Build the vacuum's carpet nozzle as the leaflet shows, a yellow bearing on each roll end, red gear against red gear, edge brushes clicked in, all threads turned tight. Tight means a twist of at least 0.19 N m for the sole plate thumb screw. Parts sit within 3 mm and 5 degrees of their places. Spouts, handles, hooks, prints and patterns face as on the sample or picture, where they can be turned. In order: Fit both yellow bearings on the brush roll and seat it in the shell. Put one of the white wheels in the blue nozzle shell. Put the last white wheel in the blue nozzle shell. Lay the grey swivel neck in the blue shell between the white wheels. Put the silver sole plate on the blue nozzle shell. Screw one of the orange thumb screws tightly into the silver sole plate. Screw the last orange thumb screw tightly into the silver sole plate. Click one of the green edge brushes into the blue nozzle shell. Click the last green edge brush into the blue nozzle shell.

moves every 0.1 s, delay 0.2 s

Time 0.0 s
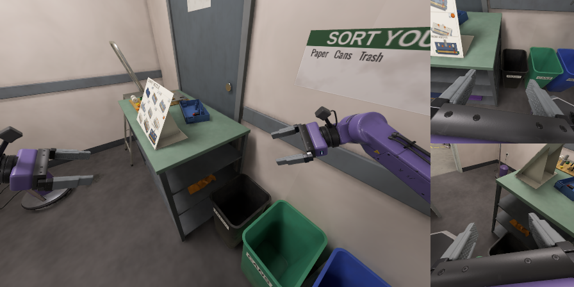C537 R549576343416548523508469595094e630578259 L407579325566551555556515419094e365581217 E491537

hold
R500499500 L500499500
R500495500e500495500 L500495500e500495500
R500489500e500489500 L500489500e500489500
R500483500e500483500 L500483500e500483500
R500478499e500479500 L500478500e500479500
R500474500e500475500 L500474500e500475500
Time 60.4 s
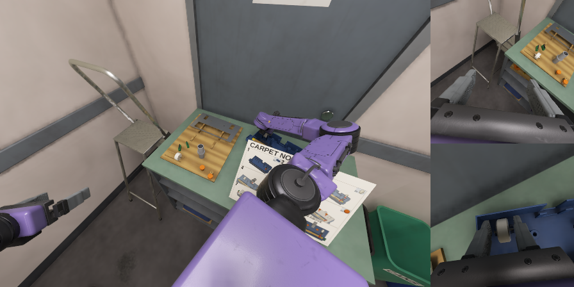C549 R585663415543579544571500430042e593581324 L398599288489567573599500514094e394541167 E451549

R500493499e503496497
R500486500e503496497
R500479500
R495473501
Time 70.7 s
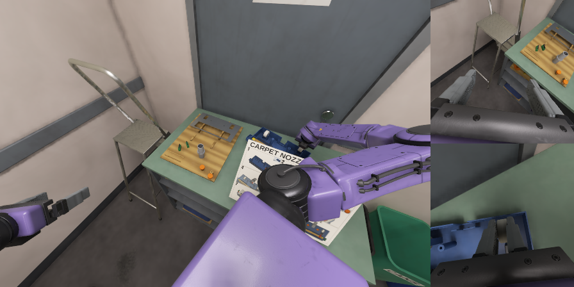C549 R624654379537585537571500430020e605556292 L398598288489567573599500514094e394541166 E451549

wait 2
R499502499
R499505498
R499510497
R499514498
R500516499
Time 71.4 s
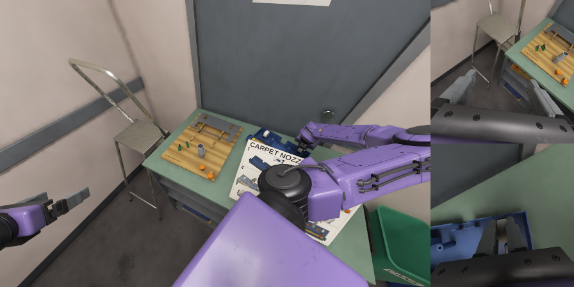C549 R623655378537585537571500430020e605556292 L398598288489567573599500514094e394541166 E451549

R499516500
R500513499
R500509499
R500505500
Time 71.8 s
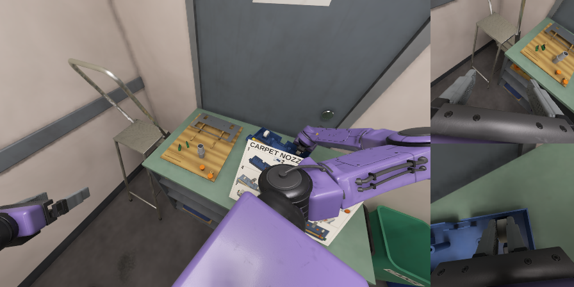C549 R623661378537585537571500430020e606559293 L398598288489567573599500514094e394541166 E451549

R500502500
hold
hold
hold
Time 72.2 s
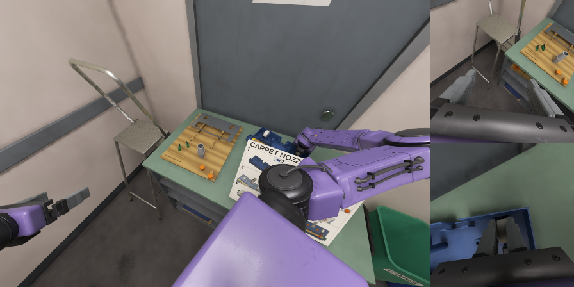C549 R623663378537585537571500430020e606561294 L398598288489567573599500514094e394541167 E451549

R500501500500500499532
hold
hold
hold
R500497500
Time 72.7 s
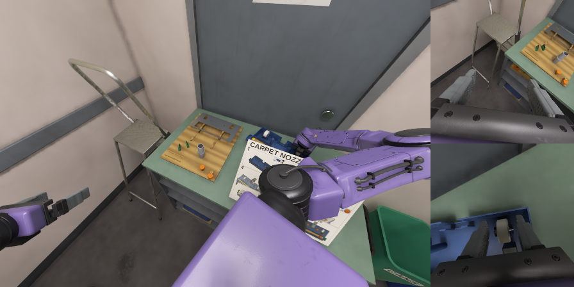C549 R623663378537585537571500430052e606561294 L398598288489567573599500514094e394541167 E451549

R500493500
R498488500500500501500
R493483500499501502500
R485482501497502505500e496485501
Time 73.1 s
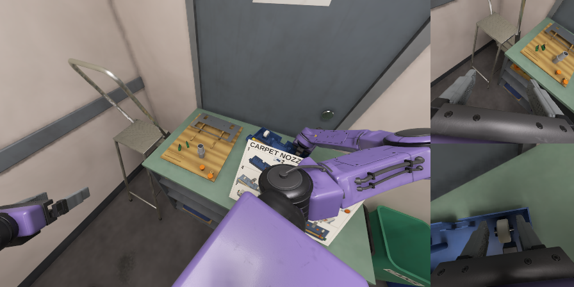C549 R623662378537585537571499430052e606561294 L398598288489567573599500514094e394541166 E451549

R474484501494504507500e495487506
R463490502491507510500
R452496503489509512500
R446501503487510514500
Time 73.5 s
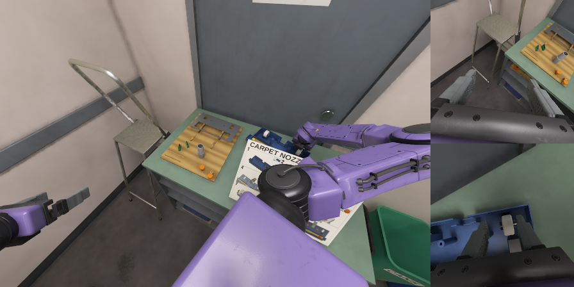C549 R619656378534588534570501428052e605556294 L398598288489567573599500514094e394541167 E451549

R442504502486510514500
R441504502485510514500
R440503502485510514500
R438501501486509515500e490511529
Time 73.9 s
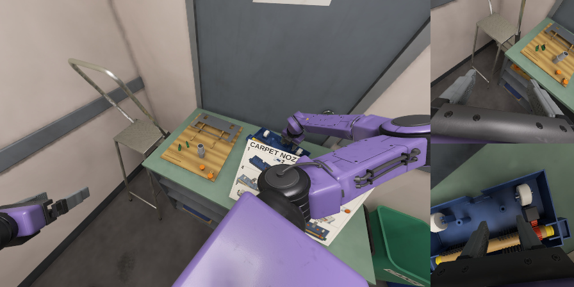C549 R601655379522596517561500421052e603557301 L398598288489567573599500514094e394541166 E451549

R435499501487508515500
R433498499488507516500
R431496499489505517500
R430495498490504518500
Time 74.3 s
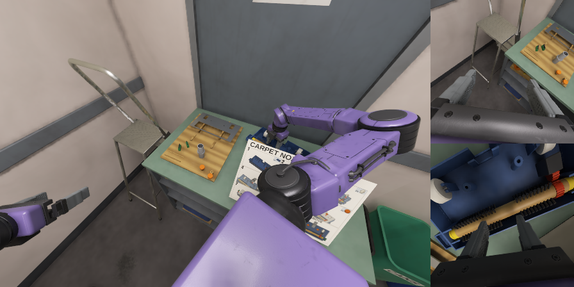C549 R578656380505600498552495414052e600562311 L398598288489567573599500514094e394541166 E451549

R429494498491504519500
R429494498490504519500
R429493498490503519500
R429492498490502518500
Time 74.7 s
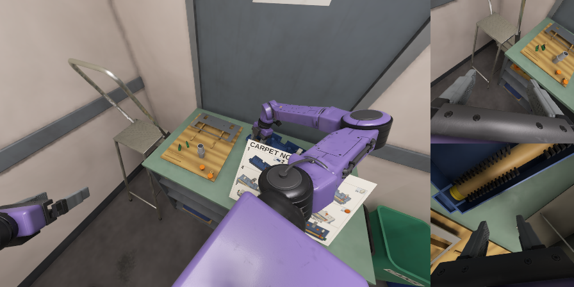C549 R553655379484598485547495412052e597568319 L398598288489567573599500514094e394541166 E451549

R429491497491501517500
R430490496491499517500
R431489495492497516500
R432487495492496516500
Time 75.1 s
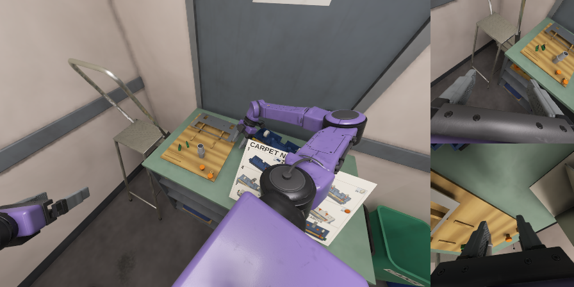C549 R528652379462589474546494411052e591573327 L398598288489567573599500514094e394541166 E451549

R432486494493495516500
R434487494494494516500
R437489494495494515500
R445493495495495513500
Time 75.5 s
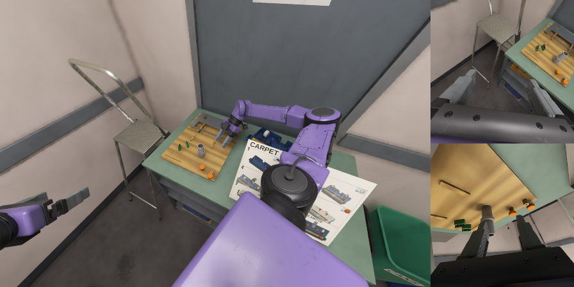C549 R503648377447577463551495414052e582577336 L398598288489567573599500514094e394541166 E451549

R456497496496497510500
R470501497498498507500
R483504498499499505500
R493505499
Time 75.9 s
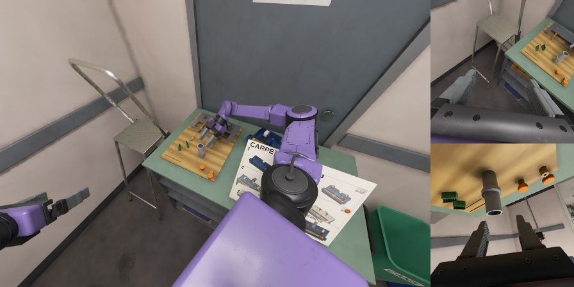C549 R482644375438564455558498418052e571580343 L398598288489567573599500514094e394541166 E451549

hold
hold
hold
R500503500
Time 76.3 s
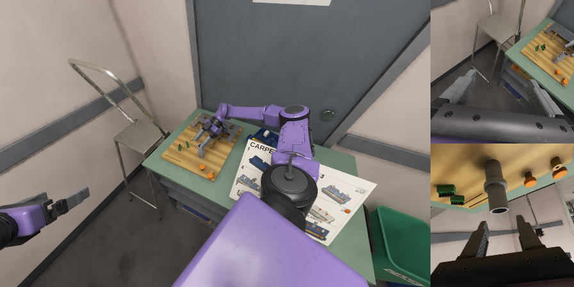C549 R478646375436561454558500419052e567581344 L398598288489567573599500514094e394541166 E451549

R500507500e498506500
R501514501
R502519501
R501522501
R500521500
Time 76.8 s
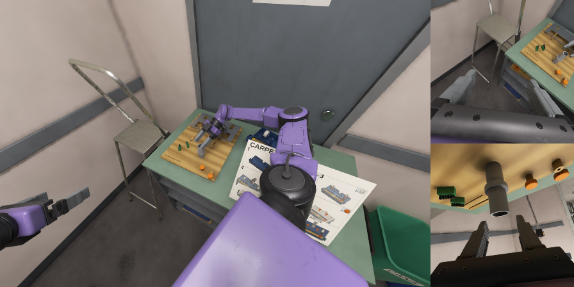C549 R478649375436561454558500419052e567583345 L398598288489567573599500514094e394541167 E451549

R500517500
R501512500
R500507500
hold
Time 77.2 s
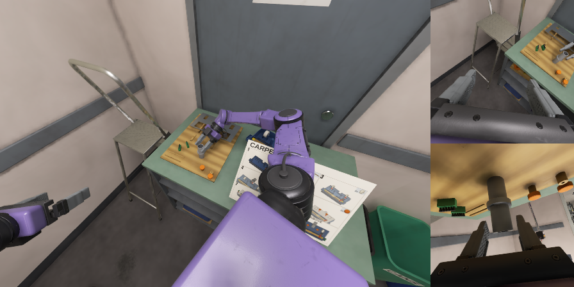C549 R478656375436561454558500419052e565586345 L398599288489567573599500514094e394541166 E451549

hold
hold
R500499500500500500460
R500499500500500500460
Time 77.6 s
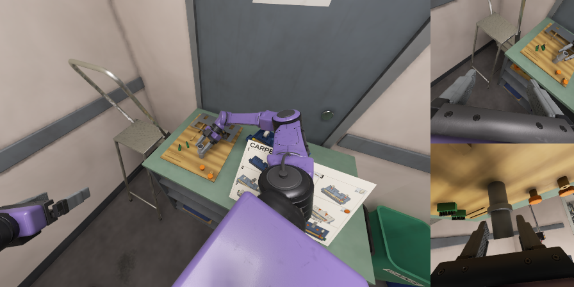C549 R478658375436561454558500419052e564586345 L398599288489567573599500514094e394541167 E451549

R500500500500500500460
R500500500500500500490
R500499500500500500490
R500496499500500500490
R501491500
R505484500502500499500
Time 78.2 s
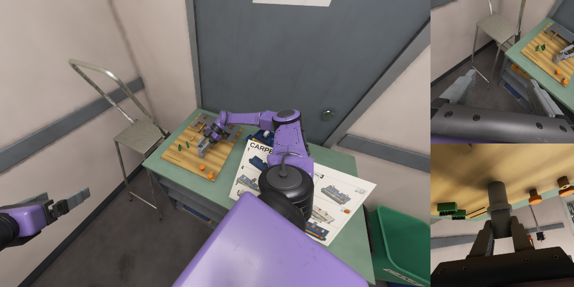C549 R478658375436561454558500419033e564586345 L398599288489567573599500514094e394541167 E451549

R511479501503500498500
R521476503506500495500
R532475505508499492500
R544476507511499488500
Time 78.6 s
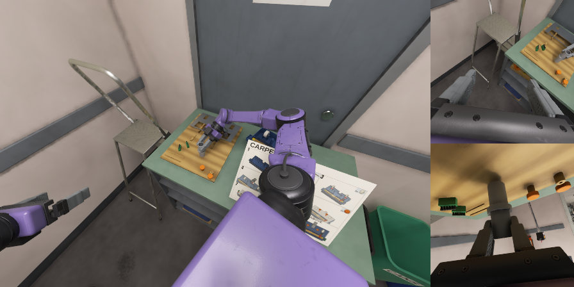C549 R480653375437563455558501419033e567584344 L398599288489567573599500514094e394541166 E451549

R553479508512499486500
R558482509514499485500
R561485509515498484500
R562488510515498483500
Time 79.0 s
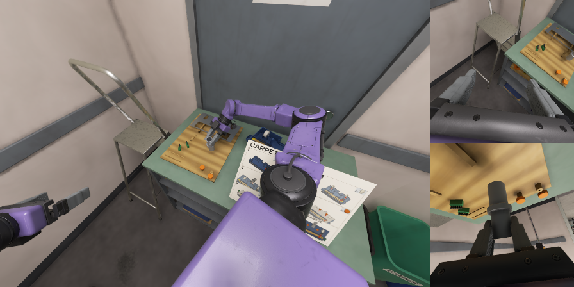C549 R493645377445575463559503419033e578578339 L398599288489567573599500514094e394541167 E451549

R562491510515498483500
R562496511514498483500
R562500510514498483500
R562503511514498482500
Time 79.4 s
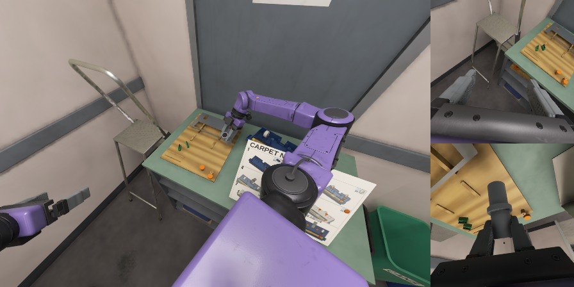C549 R515640381462590478561506421033e589574330 L398599288489567573599500514094e394541167 E451549

R562504510515498482500
R563505510515498482500e516486475
R563505510515498482500e514485476
R562506511514498482500e511486479
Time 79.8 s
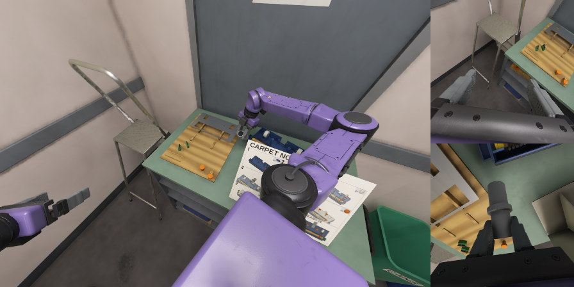C549 R537640385483598494564507424033e596571321 L398599288489567573599500514094e394541166 E451549

R561507511514499483500e510488479
R562512511514499483500
R562516510514499482500
R562521510514498482500
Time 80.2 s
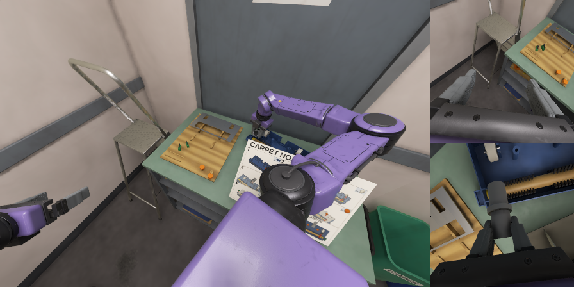C549 R560642389504599512567506426033e600566313 L398598288489567573599500514094e394541167 E451549

R561524510514498482500
R559526509513498483500
R555526509513499484500e500499500
R547524507511499486500e499501503
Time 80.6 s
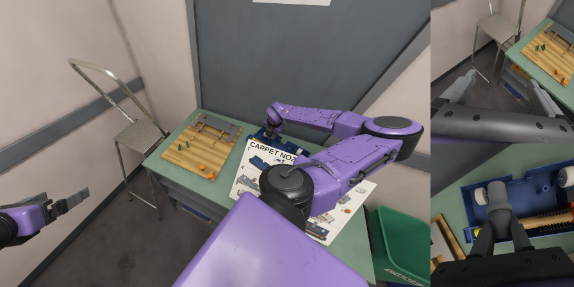C549 R582649392525592529570504428033e602564307 L398598288489567573599500514094e394541166 E451549

R537521505508499489500
R523516503505499493500
R512511502503500496500
R505506501
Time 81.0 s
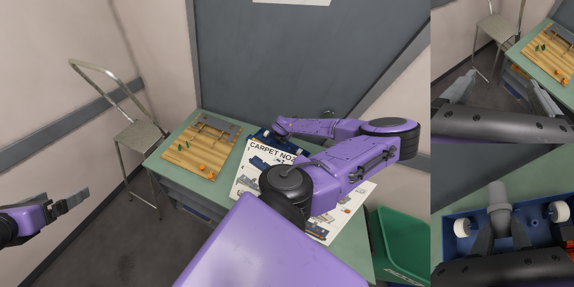C549 R600658395540582541571501430033e602565308 L398598288489567573599500514094e394541166 E451549

hold
hold
hold
R499503500
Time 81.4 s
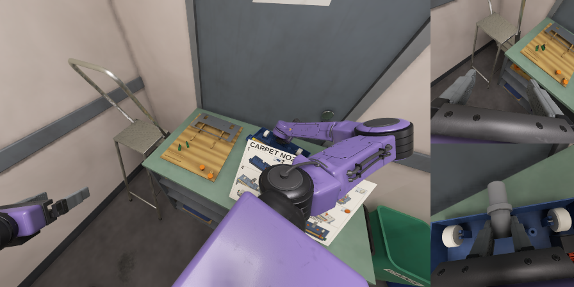C549 R603661395542579544571500430033e602566309 L398598288489567573599500514094e394541166 E451549

R499506499
R499511499
R500515499500500499500
R500518500
R500519500
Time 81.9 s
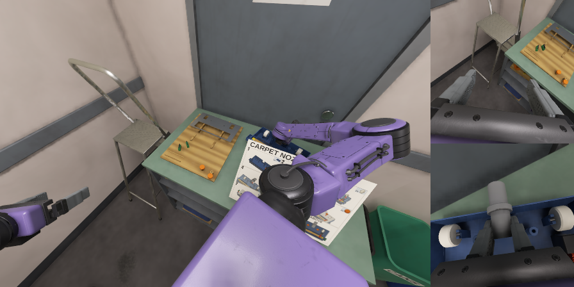C549 R603663395542579543571500430033e602567310 L398598288489567573599500514094e394541166 E451549

R499518500
R499516499
R500513499
R500509499
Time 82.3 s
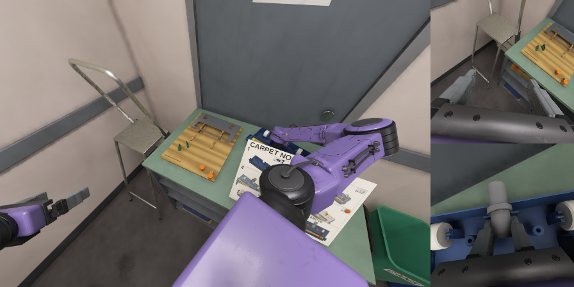C549 R603670395543579543571500430033e600570313 L398598288489567573599500514094e394541166 E451549

R500505500
hold
hold
hold
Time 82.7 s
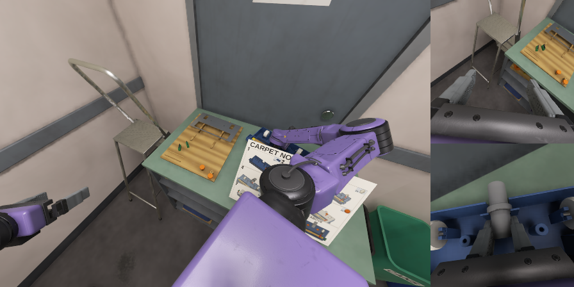C549 R603673395543579544572500430033e600571315 L398598288489567573599500514094e394541167 E451549

R500501500500500501511
hold
hold
hold
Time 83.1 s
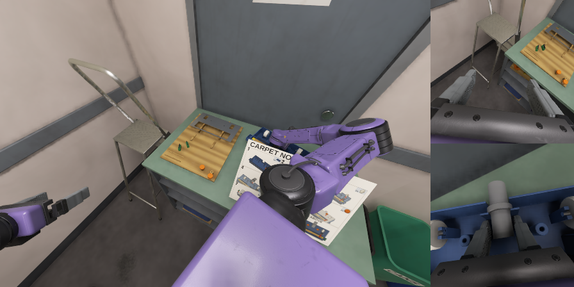C549 R603673395543579544572500430044e600571315 L398598288489567573599500514094e394541166 E451549

hold
R500495500
R500491500
R500482500
R499475500
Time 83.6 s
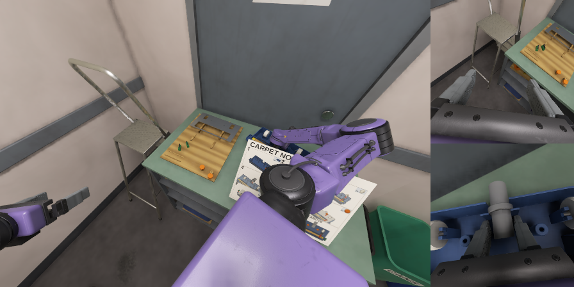C549 R603673395542579544572500430044e600571314 L398598288489567573599500514094e394541166 E451549

R494469500499498501500e505486487
R487467500498496502500
R475468501497492504500
R465471501497488506500
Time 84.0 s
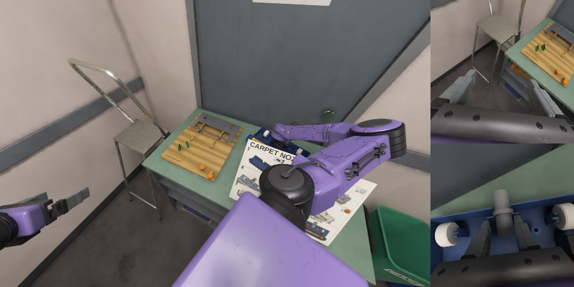C549 R602664395541580544572500431044e602568310 L398598288489567573599500514094e394541166 E451549

R455475502497484508500
R448478502497482509500
R444479502497481510500
R444480502498480510500e500497498
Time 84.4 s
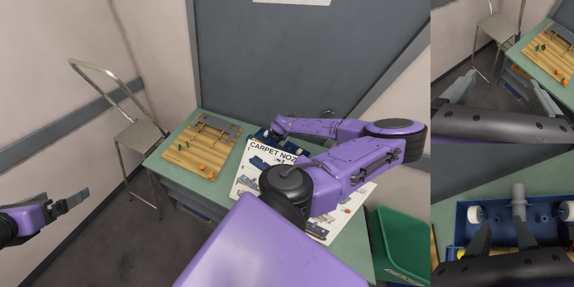C549 R589653396528584546582504443044e603564306 L398598288489567573599500514094e394541166 E451549

R448483503499479509500
R453488504500479507500
R459495506500478506500
R464500507501478504500
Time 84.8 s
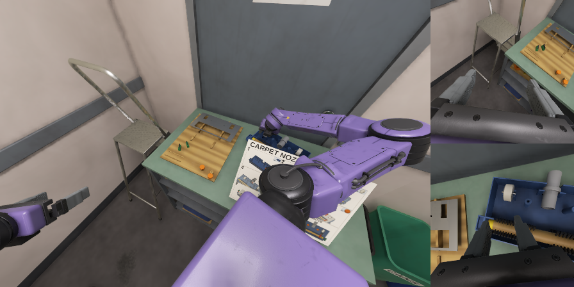C549 R569647397507587549593512465044e604563304 L398598288489567573599500514094e394541166 E451549

R470506508501478503500
R473509509502478502500
R476511510503478501500
R476511509504478501500
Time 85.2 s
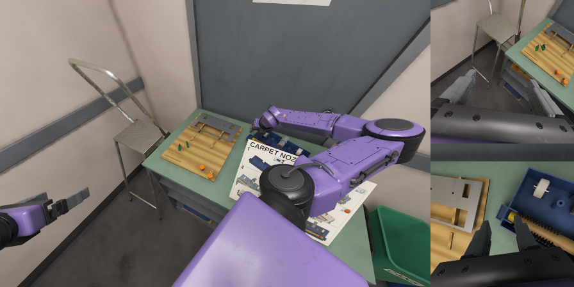C549 R557647399489587549598517491044e603565307 L398598288489567573599500514094e394541166 E451549

R476510509505478501500e495505512
R477510509506478501500e494505513
R476510509507478501500
R477510510508479501500
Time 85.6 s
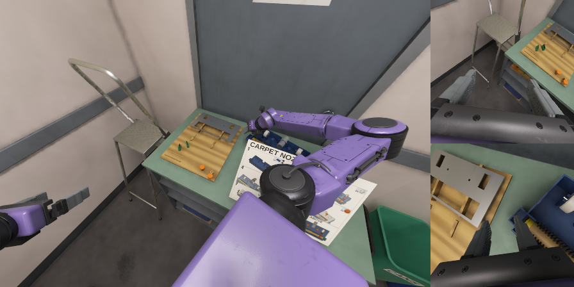C549 R548651403475584548597518519044e601568311 L398598288489567573599500514094e394541166 E451549

R476510510508479501500
R476510509509479501500
R476510509509480501500
R475510509510480501500
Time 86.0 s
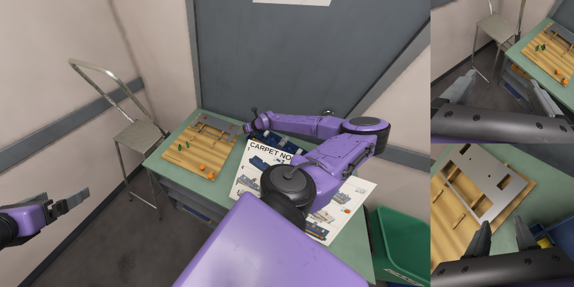C549 R539655406461579547588516545044e599571316 L398598288489567573599500514094e394541166 E451549

R472509512509481500500
R468507514508483499500
R461506518505485496500
R455505521503486494500
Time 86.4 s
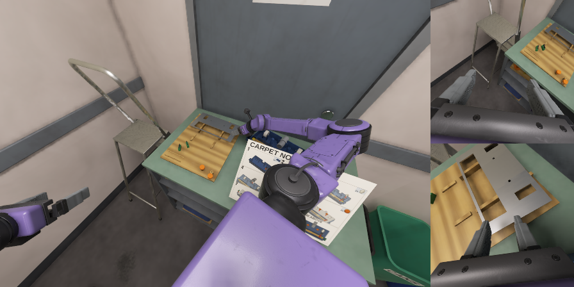C549 R530658410450574545574510567044e596577321 L398598288489567573599500514094e394541167 E451549

R449504525500488493500
R446503527499489492500
R446503527498490492500
R449505525498490492500
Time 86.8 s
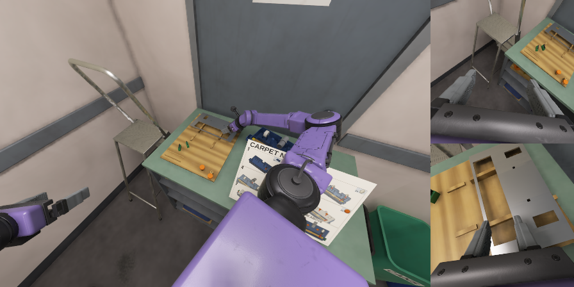C549 R514660418447576538562504578044e585579333 L398598288489567573599500514094e394541166 E451549

R459508521498492494500
R468509516498494495500
R481509510499497497500
R490507505
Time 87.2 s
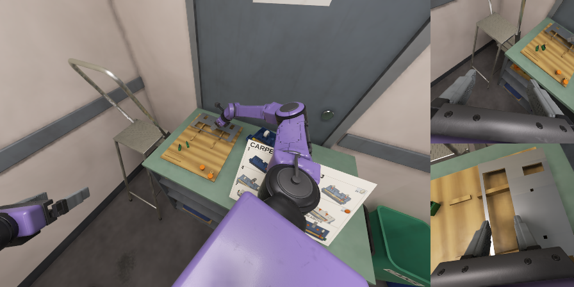C549 R496662427450582530552501585044e565580346 L398598288489567573599500514094e395541166 E451549

hold
R500502500500500500500
hold
hold
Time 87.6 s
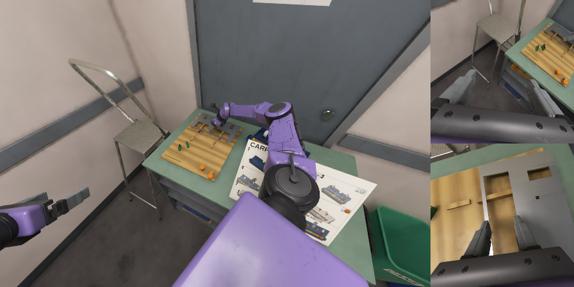C549 R493665429451583528551501586044e557581348 L398598288489567573599500514094e394541166 E451549

hold
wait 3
R501500500
hold
hold
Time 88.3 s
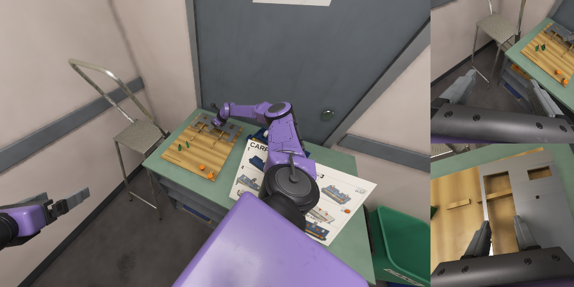C549 R493665429452583528551501586044e557582348 L398598288489567573599500514094e394541166 E451549

hold
R500500500500500500478
hold
hold
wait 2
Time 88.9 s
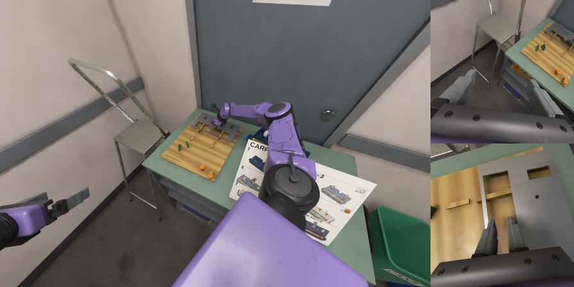C549 R493665429452583528551501586022e557582348 L398598288489567573599500514094e394541166 E451549

R500503500
R501507499501499499500
R501512499
R501515500
R501515500
R500512500
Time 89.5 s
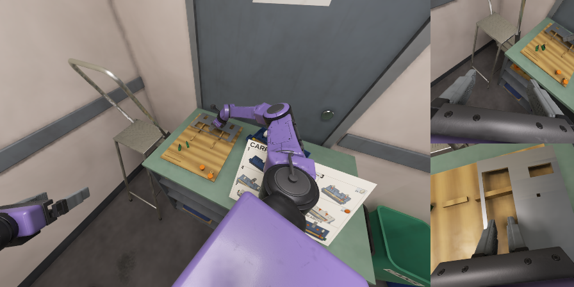C549 R493668429452583528550500587022e556582349 L398598288489567573599500514094e394541166 E451549

hold
R500502500
hold
hold
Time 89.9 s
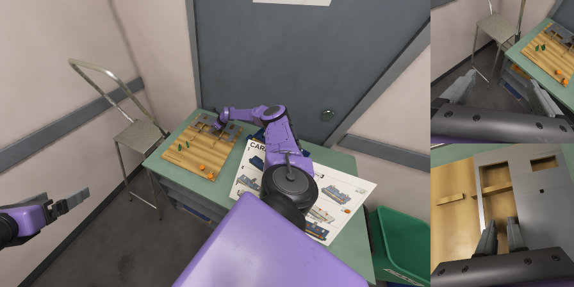C549 R493672429452583528550500587022e554585349 L398598288489567573599500514094e394541166 E451549

hold
R500500500500500500522
hold
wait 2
R500498500
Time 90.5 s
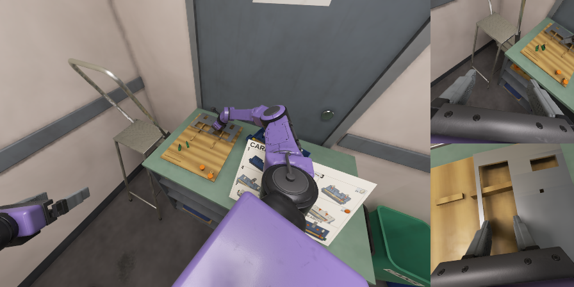C549 R493672429452583528550500587041e554585349 L398598288489567573599500514094e394541166 E451549

R500494500
R503487499
R508481498501499500500
R517477496502497499500
R527476494503495499500
R539478492504492498500
